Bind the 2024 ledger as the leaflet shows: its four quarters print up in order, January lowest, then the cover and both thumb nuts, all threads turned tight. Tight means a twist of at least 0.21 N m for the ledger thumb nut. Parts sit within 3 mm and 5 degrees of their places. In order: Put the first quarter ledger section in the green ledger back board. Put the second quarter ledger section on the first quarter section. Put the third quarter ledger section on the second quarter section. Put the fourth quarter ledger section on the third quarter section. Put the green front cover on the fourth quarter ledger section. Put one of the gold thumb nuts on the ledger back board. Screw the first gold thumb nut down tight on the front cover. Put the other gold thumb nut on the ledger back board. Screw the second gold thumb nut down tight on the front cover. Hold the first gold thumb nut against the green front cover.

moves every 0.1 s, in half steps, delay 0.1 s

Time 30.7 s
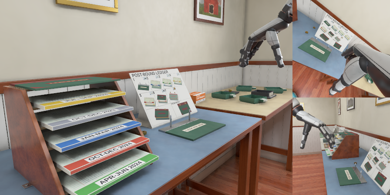C511 R628514504500600499435501576136t521485675i530648677m506649678r482650673l460647646e661442381

hold
B496500500
B485500500
B471500500
R505496494 B457500501
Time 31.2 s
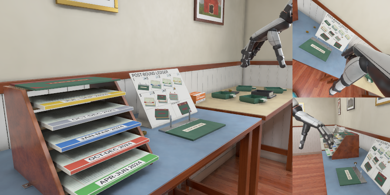C511 R630514502500600499435501576136t521485675i530649677m506649678r482650673l460647646e663442379

B448500501
B443500500
B441500500
B442500501
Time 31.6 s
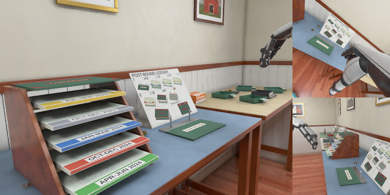C511 R648514482500600499434501576136t521485675i530648677m506649678r482650673l460647646e681442358

B449500501
B459500500
B472500500
B486500500
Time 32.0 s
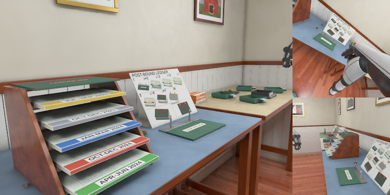C511 R659514468500600500434500576136t521484675i530648677m506649678r482650673l460647646e692442346

hold
hold
hold
hold
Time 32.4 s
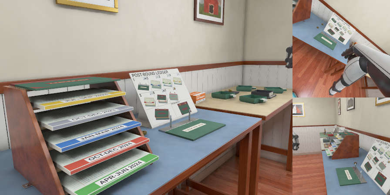C511 R660514467500600499434501575136t521484675i530648677m506649678r482650673l460647646e694442343

hold
hold
R484498504504498500500t500501500i500499500m500499500r500499500l500499500
R463498509510498503500t500506501i500494501m500493500r500493500l500495503
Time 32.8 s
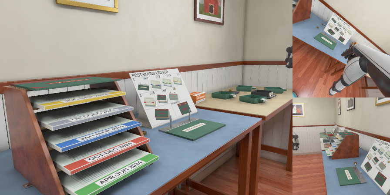C511 R660514467500600500434500575136t521484675i530648677m506649678r482650673l460647646e694442343

R439498512514498505500t500512501i500489501m500488500r500488500l500492504
R422496517520496506500t500515501i500486501m500488500r500488500
R408492517523496508500t500513500i500488500m500488500r500488500l501493503
R398488516523496512500t500512500i500489500m500488500r500488500l500494502
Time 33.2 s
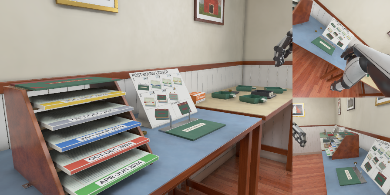C511 R645513471497599511432490573116t521499677i530634678m506637678r482637673l461636652e696442344

R394486514523496514500t500513500i500489500m500488500r500488500l500492503
R392486512523498516500t500514500i500489500m500488500r500488500l499489502
R393486506522498518500t500512500i500489500m500488500r500488500l499490500
R393484504520498520500t500510500i500489500m500488500r500488500l499492499
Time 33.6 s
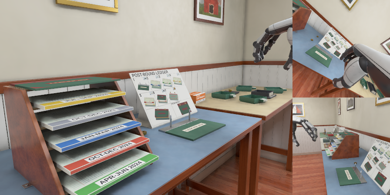C511 R622511475488596526433473569085t521515677i530620678m506621678r482621673l461622656e697442346

R394482500518498520500t500509500i500488500m500488500r500488500l500491499
R392482498518498520500t500509500i500488500m500488500r500488500l500488500
R392484492518498520500t500509500i500487500m500488500r500488500l500487500
R391482488516500522500t500509500i500494500m500495500r500495500l500495500
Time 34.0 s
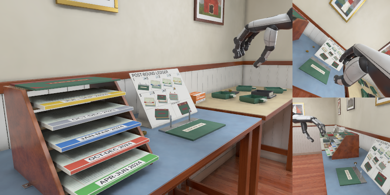C511 R598507477477589538436456563058t521526677i530605678m506606678r482606673l461608655e696441351

R391482484514500521500t500502500i500495500m500495500r500495500l500496500
R387482479514500521500t500503500m500497500
R388484473514500521500t500499500m500499500
R386488469512500521500t500507499i500496499m500499499
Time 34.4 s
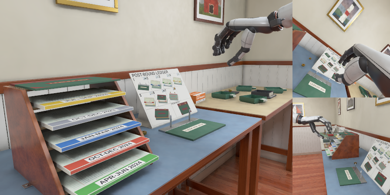C511 R575504475465581547443442558046t521532677i530599678m506599678r482599673l461602655e691441358

R391494466512500519500t500502500i500499500m500499500
R395498464512500519500t500504500i500498500
R397502460512500519500t500507499i500497499m500497500
R400508456510498519500t500499500i500501500m500499500
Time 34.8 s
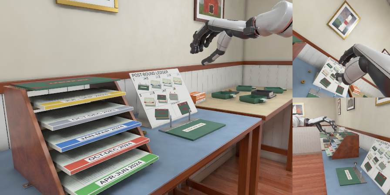C511 R550503468455571554452430553041t521536676i530596678m506598678r482599673l461602655e680442365

R402514451510498519500t500498500m500501500
R406518449510500517500m500501500
R409524443510498517500m500501500
R413528440511498515500
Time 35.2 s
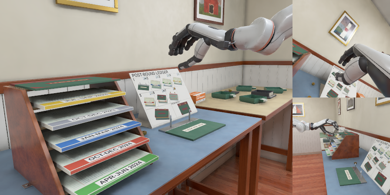C511 R529506458447561559461421548041t521535676i530598678m506598678r482599673l461602655e665446369

R416534434511498515500
R422538430511498513500
R429544427511498513500
R435546425511498513500
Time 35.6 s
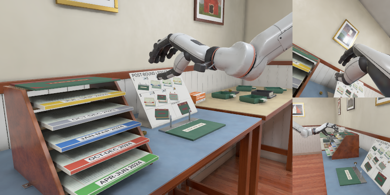C511 R508515442440550563470413540042t521535676i530598678m506598678r482599673l461602655e644457369

R441550424511496511500
R445552422511496509500
R449556419511496509500
R456560417511496509500
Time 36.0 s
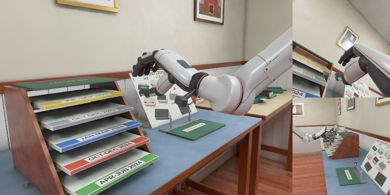C511 R495526425436540566476408532042t521535676i530598678m506598678r482599673l461602655e630468365

R462564416511496507500
R468564417511496507500
R476564419511496507500
R481566422511494507500
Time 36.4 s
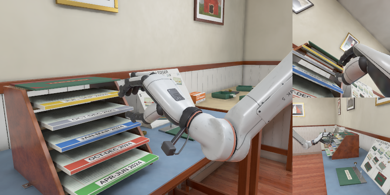C511 R487538409433532567479405525042t521535676i530598678m506598678r482599673l461602655e620479360

R486556432510494505500
R491544447508496503500
R495530463504498502500
R500520476502498502500
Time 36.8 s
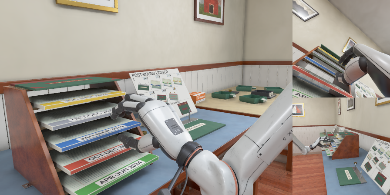C511 R484550395430525567482403517042t521535676i530598678m506598678r482599673l461602655e612493353

R503506488
R502500496
hold
hold
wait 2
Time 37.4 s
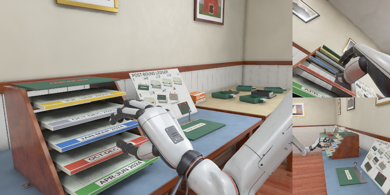C511 R484551393429524567482403517042t521535676i530598678m506598678r482599673l461602655e611495352

R504496500
R506494501
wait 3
Rt500496500i501493500m499493501r498493502l498492501
Ri501492500m499490499r499489498
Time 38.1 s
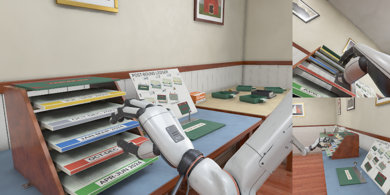C511 R484551393429524566482403517042t521535676i530598678m506598678r482599673l461602655e612494352

Ri501491499m500489498r499487497l499492501
Rt500498500i500490498m501488496r501487495l500491500
Ri500490498m501489497r501489497l500491500
Ri499491498m501490497r502490498l501491499
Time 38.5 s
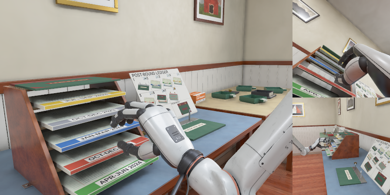C511 R484551393429524566482403517032t521531676i531585677m506584675r481583670l459590656e612494352

Ri499491498m500490497r501491498l502493499
Ri499490497m500490496r501490497
Ri499490497
Ri499493498
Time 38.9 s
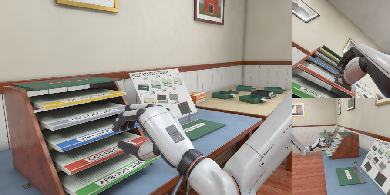C511 R484551393429524566482403517020t521530676i530573674m506571671r483570666l461581655e612494352

Ri500496499
hold
R500496502
R492498517
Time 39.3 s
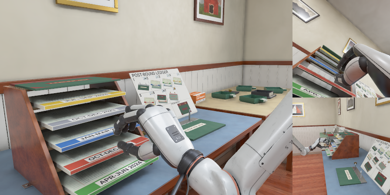C511 R484551393429524566482403517016t521530676i529567672m506569670r483568666l461581655e612494352

R483500533
R476500536
R475498532
R477496526
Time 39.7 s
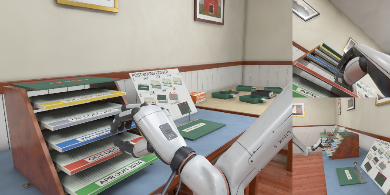C511 R480551399430525567482403517016t521530676i529567672m506569670r483568666l461581655e610497355

R479498526
R480496522
R484500519
R491498509
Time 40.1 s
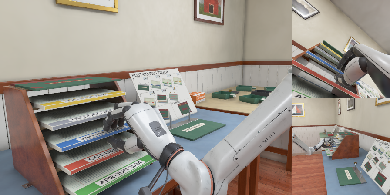C511 R475551405430525567482403517016t521530676i529567672m506569670r483568666l461581655e609502358

hold
hold
hold
Rt499511501i500496497m501493494
Rt497506502
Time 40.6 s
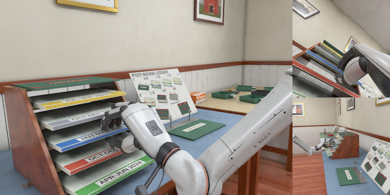C511 R473551406429524567482403517016t521530676i529567672m506569670r483568666l461581655e608503359

R504496500t497507502i499496497m501494495
Rt498508501i499496497m500496495
Rt497508501i499495496m500495495
Rt497511500i500494496m500494494
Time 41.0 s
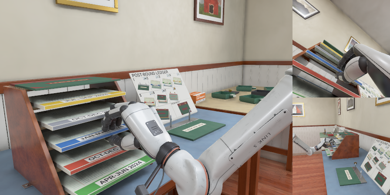C511 R473551406429524566482403517005t519536679i529563669m507563664r483568666l461581655e608503359

Rt498517498m500492492
Rt501528494m501491492
Rt502530494i499495497
Rt503531493m501491492
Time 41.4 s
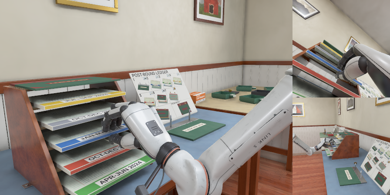C511 R473551406429524567482403517004t517537680i529562668m507563663r483568666l461581655e608503359

R502496500500500500500
hold
R504498498
R516498483500500502500
R529496467502500504500
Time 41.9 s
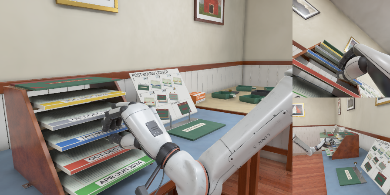C511 R473551406429524567482403516004t517539680i529563668m507564663r483568666l461581655e608503359

R543496452504500504500
R549498444503500506500
R560498437505502509500
R569498434507502509500
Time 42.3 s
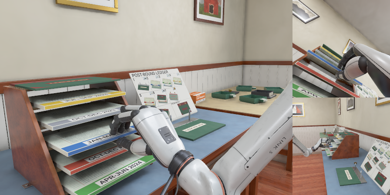C511 R481551397428519567486402513004t517539680i529563668m507564663r483568666l461581655e610499355

R573496429507502509500
R575496431507502509500
R581494431507502509500
R584490442505502507500
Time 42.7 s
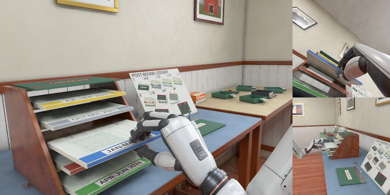C511 R497551382427512567491401508004t517539680i529563668m507564663r483568666l461581655e612494347

R584480488
R581474540
R573472575
R568472585500502502500
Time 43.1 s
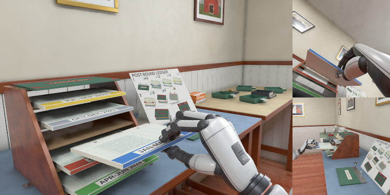C511 R515549379427510567492400506005t518539680i529564669m507564663r483568666l461581655e617485345

R566472585
R566472585500504502500
R566470587500502500500
R566472587500502500500
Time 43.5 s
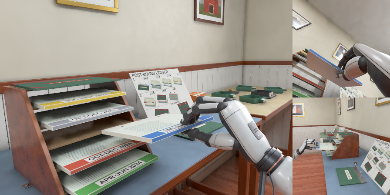C511 R531543399427512567491401508005t517538680i529564669m507564663r483568666l461581655e625472358

R570476591
R566480589
R562486590
R562492592
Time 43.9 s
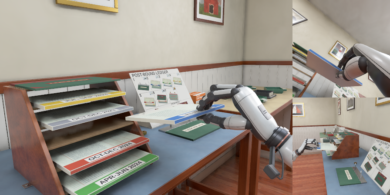C511 R544540416427513567490401508005t518539680i529565669m507564663r483568666l461581655e631467367

R559500594502504502500
R555504594
R553510595
R553514597504504504500
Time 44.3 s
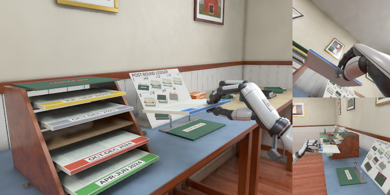C511 R556540436428513568490401508005t518539680i529564669m507564663r483568666l461581655e636466381

R549520595506504505500
R545526597506504505500
R543530599506504505500
R543532597506504505500
